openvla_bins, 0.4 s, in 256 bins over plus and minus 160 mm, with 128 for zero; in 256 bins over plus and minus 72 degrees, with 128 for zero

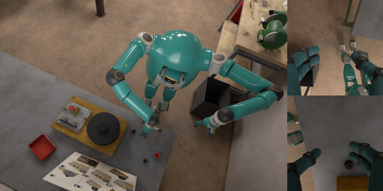R 17 230 1063, -14 42 90, -39 81 -44, 55, tips 0 -37 145, 12 35 147, -12 35 147. L 356 198 958, -15 44 89, -96 -29 -2, 62, tips 0 40 146, 12 -39 146, -12 -39 147. Base. Camera 1103, 14 -43 -89

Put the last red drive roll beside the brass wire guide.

128 128 128 128 128 128 112 128 128 128 128 128 128 128 128 128 128 128 128 128 128 128 126 128 128 128 128 128 128 128 128 128 157 131 134
